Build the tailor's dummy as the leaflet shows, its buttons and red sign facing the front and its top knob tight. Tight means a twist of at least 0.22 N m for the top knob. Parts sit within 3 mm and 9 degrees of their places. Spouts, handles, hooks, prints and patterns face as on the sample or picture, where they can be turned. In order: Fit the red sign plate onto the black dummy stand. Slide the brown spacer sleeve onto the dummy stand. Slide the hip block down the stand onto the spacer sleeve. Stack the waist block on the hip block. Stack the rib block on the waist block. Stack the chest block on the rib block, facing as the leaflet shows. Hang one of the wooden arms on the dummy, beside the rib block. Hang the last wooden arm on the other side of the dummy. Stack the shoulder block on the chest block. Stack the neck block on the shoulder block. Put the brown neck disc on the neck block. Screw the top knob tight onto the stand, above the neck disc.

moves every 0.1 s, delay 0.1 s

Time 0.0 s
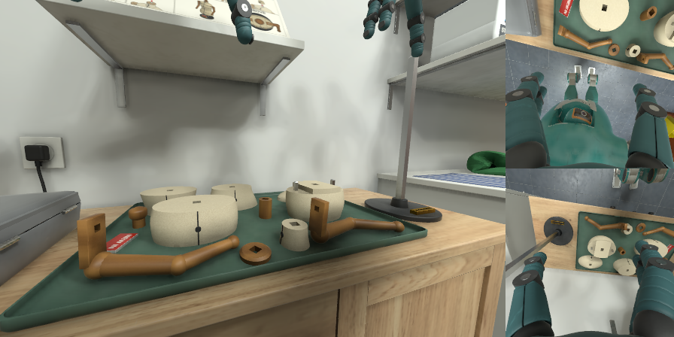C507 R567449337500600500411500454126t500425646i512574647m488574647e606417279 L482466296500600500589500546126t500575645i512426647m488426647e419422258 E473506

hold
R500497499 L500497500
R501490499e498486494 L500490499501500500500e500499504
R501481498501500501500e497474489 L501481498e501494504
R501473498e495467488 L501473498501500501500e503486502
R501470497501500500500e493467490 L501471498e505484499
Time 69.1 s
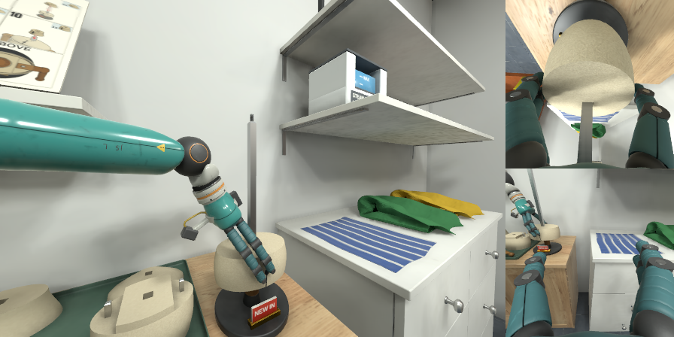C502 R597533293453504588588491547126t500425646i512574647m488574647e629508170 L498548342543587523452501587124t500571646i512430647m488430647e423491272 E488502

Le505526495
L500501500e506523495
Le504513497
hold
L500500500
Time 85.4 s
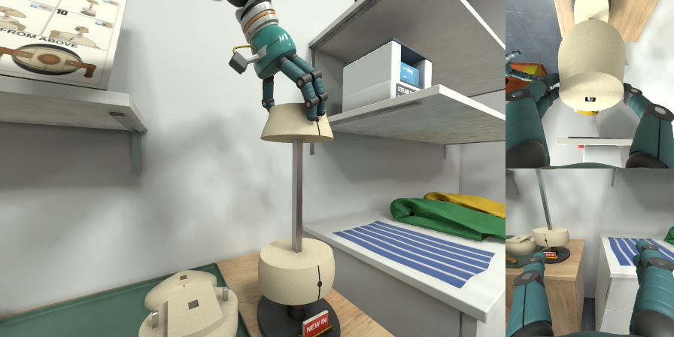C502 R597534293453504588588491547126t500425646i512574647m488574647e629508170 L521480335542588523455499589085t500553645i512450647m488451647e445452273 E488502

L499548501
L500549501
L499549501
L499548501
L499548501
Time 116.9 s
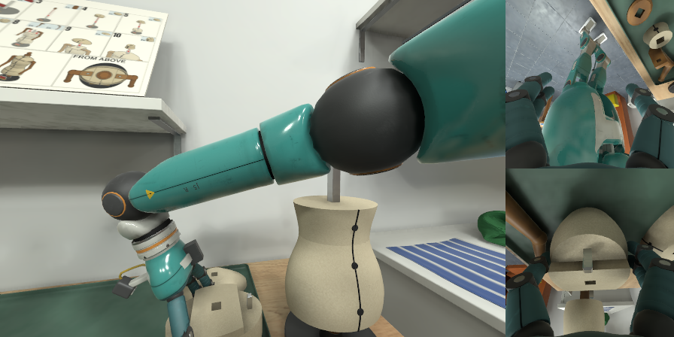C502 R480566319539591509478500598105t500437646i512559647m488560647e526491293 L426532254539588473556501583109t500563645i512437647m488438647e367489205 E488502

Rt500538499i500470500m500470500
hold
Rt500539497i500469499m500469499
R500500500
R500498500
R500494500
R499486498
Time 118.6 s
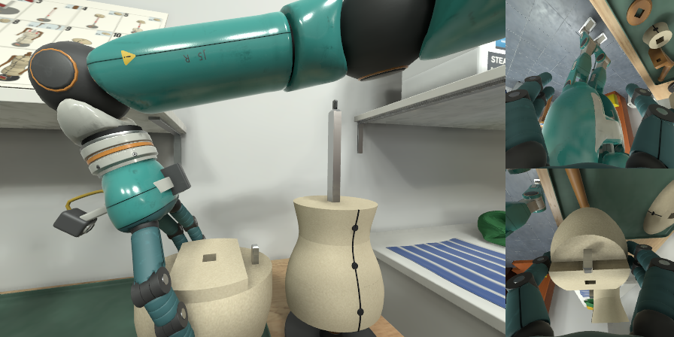C502 R484532299539592510478499597101t500440646i512558647m488559647e535461297 L426532254539588473556501583109t500563645i512437647m488438647e367489205 E488502

R508488494
R504494497
R501498499
hold
hold
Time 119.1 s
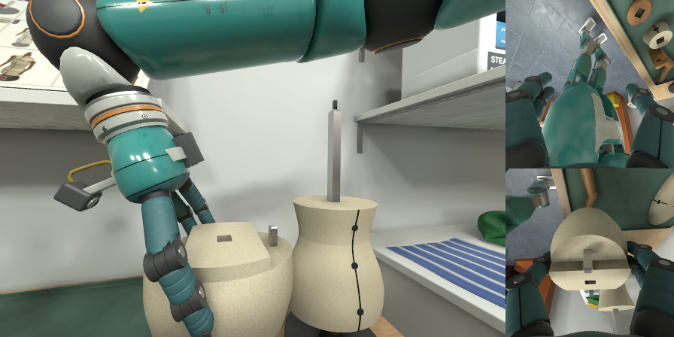C502 R487527297539592509478499598101t500440646i512558647m488559647e537458297 L426532254539588473556501583109t500563645i512437647m488438647e367489205 E488502

B499500505
B495501518
B489502535
B484503550
B481504560
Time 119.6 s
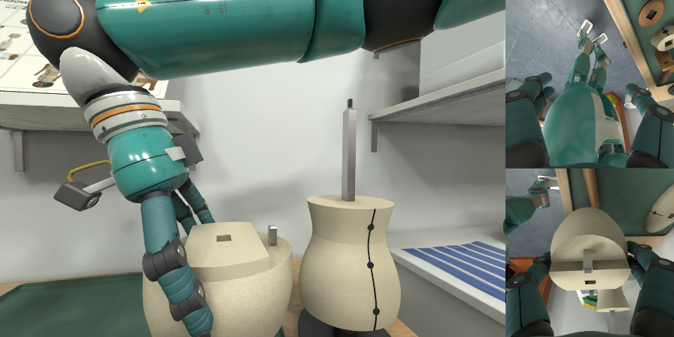C502 R487527297539591509478500598101t500440646i512558647m488559647e537458296 L426532254539588473556501583109t500563645i512437647m488438647e367489205 E488502

B480504564
B481503560
B485502549
B490502533
B495501515
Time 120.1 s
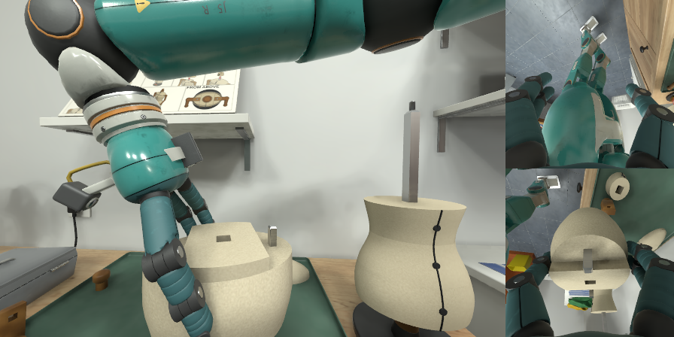C502 R487527297539591509478499598101t500440646i512558647m488559647e538458297 L426532254539588473556501583109t500563645i512437647m488438647e367489208 E488502

hold
hold
hold
hold
hold
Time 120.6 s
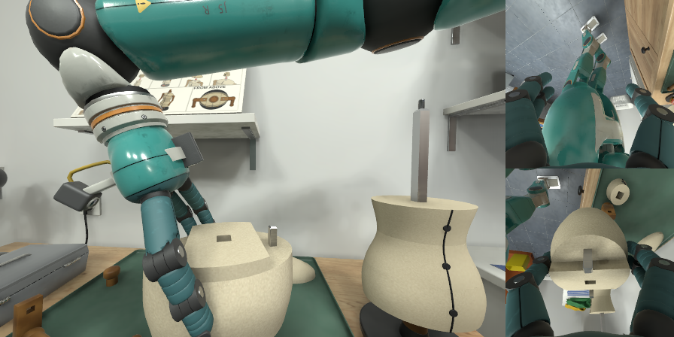C502 R487527297539591509478500598101t500440646i512558647m488559647e537458297 L426532254539588473556501583109t500563645i512437647m488438647e367489205 E488502

R502496500500503500500
R505493502500508500500
R510487503500516500500e508485498
R514482504500523500500e512480498
R518476505500528500500e519482499
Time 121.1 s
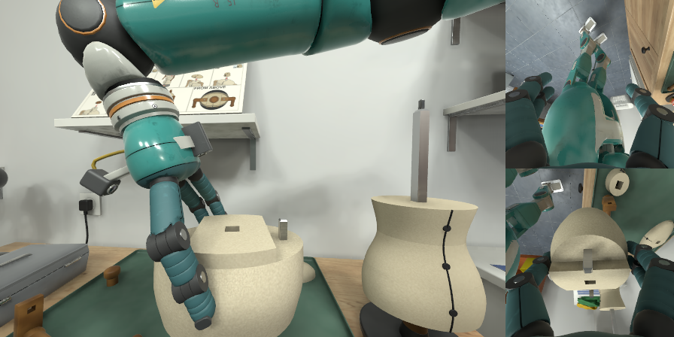C502 R491522298540592501500499600101t500440646i512558647m488559647e541453296 L426532254539588473556501583109t500563645i512437647m488438647e367489205 E488502

R521475506500532500500e524487501
R524470507500534500500e529485500
R526468507499534500500e532485500
R528466507499534500500e535484498
R529465508500534499500
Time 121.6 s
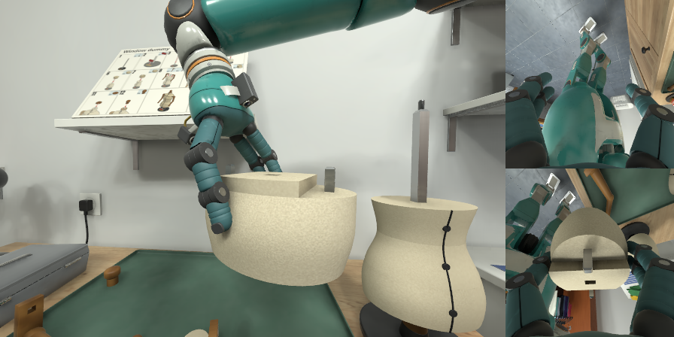C502 R502508300534592479553500585101t500440646i512557647m488558647e553447297 L426532254539588473556501583109t500563645i512437647m488438647e367489205 E488502

R530463508500534499500
R531464508500534500500
R531464508500534500500
R532465507500534500500
R533466507500533500500e537486483
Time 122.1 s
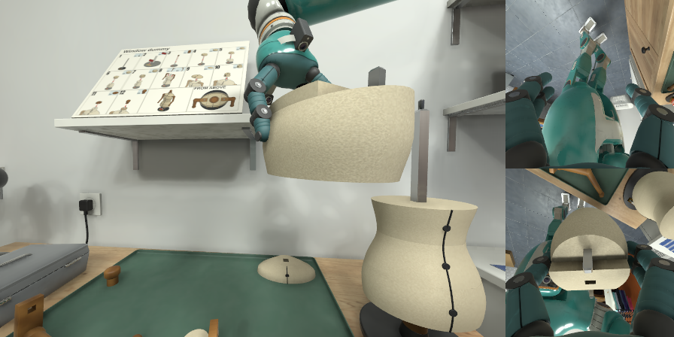C502 R518489304514592463593500536101t500440646i512557647m488558647e574439293 L426532254539588473556501583109t500563645i512437647m488438647e367489205 E488502

R534468508499533500500e537487480
R535469508499534500500
R536470508500534500500
R536470508500534500500
R536471508500534500500
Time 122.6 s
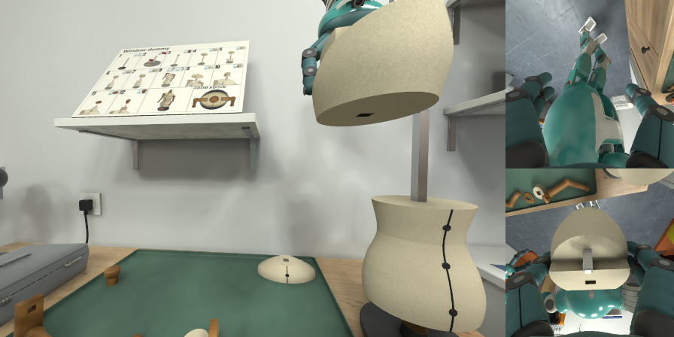C502 R536472309489592462597501474101t500440646i512557647m488558647e595433282 L426532254539588473556501583109t500563645i512437647m488438647e367489205 E488502

R535471507500534500500
R535471507500534499500e523495478
R535475508499534499500e521496478
R535480510500533500500e521500479
R534487512500533500500e520505481
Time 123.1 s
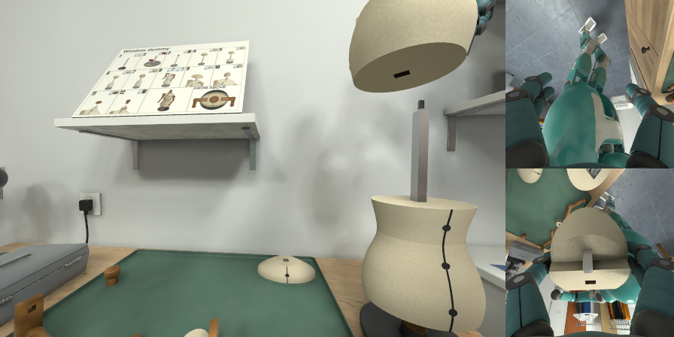C502 R555458313469592476562500421101t500440646i512557647m488558647e610432270 L426532254539588473556501583109t500563645i512437647m488438647e367489205 E488502

R533492513500534500500e519506483
R531499514500533500500e518507483
R529502513500531500500
R524503511500525500500
R518505508500519500500
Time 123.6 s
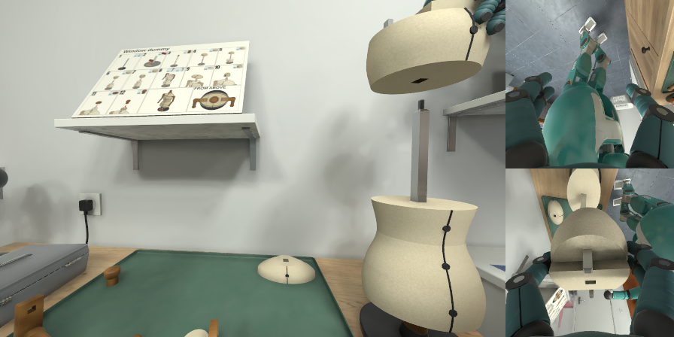C502 R572456321460592498507500400101t500440646i512557647m488558647e620435261 L426532254539588473556501583109t500563645i512437647m488438647e367489205 E488502

R509505505500511500500
R503504502
R501502500500501500500
hold
R500499500
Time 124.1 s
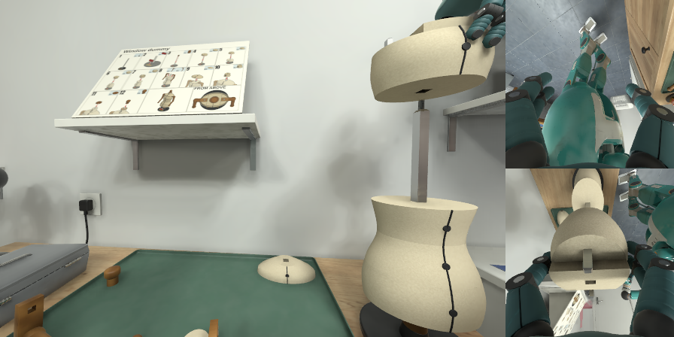C502 R575458323461592503492500400101t500440646i512557647m488558647e623437258 L426532254539588473556501583109t500563645i512437647m488438647e367489205 E488502

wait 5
R500499501
hold
R500500500
hold
hold
R500502500
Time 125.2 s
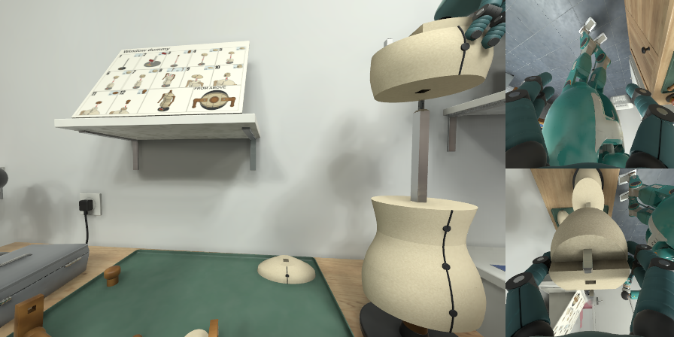C502 R575458323461592503493500400101t500440646i512557647m488558647e623437259 L426532254539588473556501583109t500563645i512437647m488438647e367489205 E488502

R500504501500500501500
R500505501
R500505501
R501505500
R501505500500500501500
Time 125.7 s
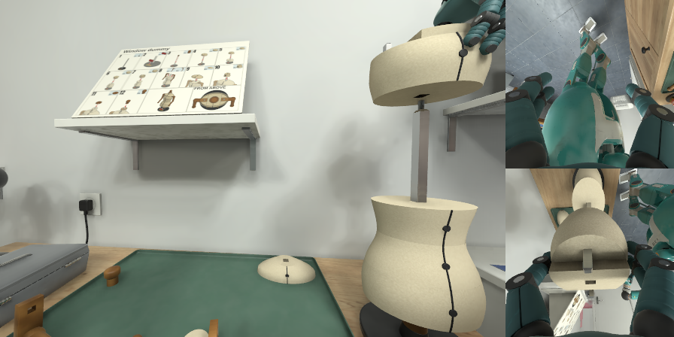C502 R575460324460592503493500400101t500440646i512557647m488558647e624438258 L426532254539588473556501583109t500563645i512437647m488438647e367489205 E488502

R500505500
R500505500
R500505500
R500505500
R500505500
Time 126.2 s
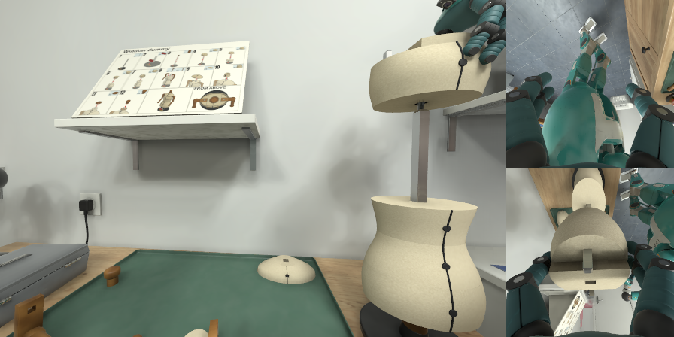C502 R575463324459591503493500400101t500440646i512557647m488558647e625440258 L426532254539588473556501583109t500563645i512437647m488438647e367489205 E488502

R500505500
R500505500
R500505500
R500505500
R500504499
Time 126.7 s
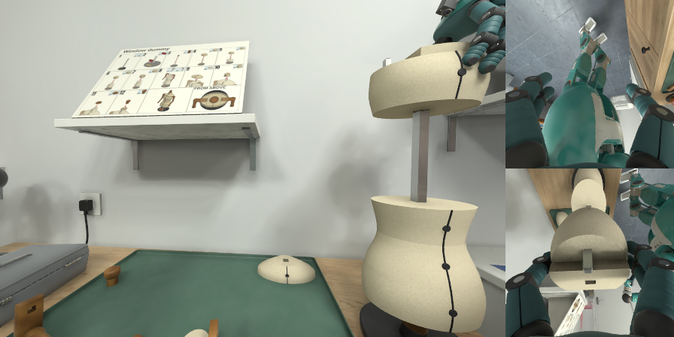C502 R575467324459591503493500400101t500440646i512557647m488558647e626441257 L426532254539588473556501583109t500563645i512437647m488438647e367489205 E488502

R500504500
R500503500
hold
hold
hold
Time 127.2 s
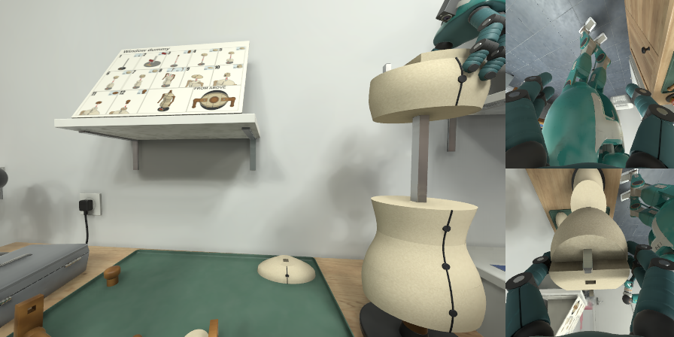C502 R575468324459591503493500400101t500440646i512558647m488558647e626441257 L426532254539588473556501583109t500563645i512437647m488438647e367489205 E488502

R500502500
R500506500499500500500
R501514500
R500523500
R500532500
R500538500
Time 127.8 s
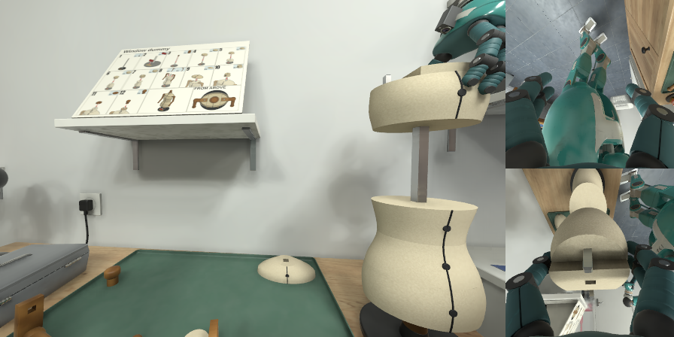C502 R575475324459591503493499400101t500440646i512558647m488558647e628443256 L426532254539588473556501583109t500563645i512437647m488438647e367489205 E488502

R500542500
R501542500
R501539500
R500533501e501503498
R500524500
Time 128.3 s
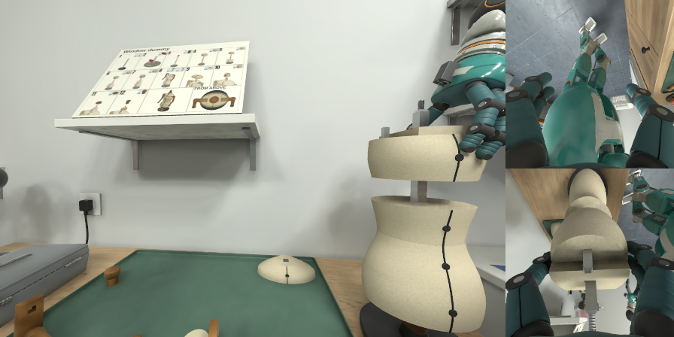C502 R575498324459591502493499400101t500440646i512558647m488559647e631449255 L426532254539588473556501583109t500563645i512437647m488438647e367489205 E488502

R500514500
R501507500
R500503501
hold
hold
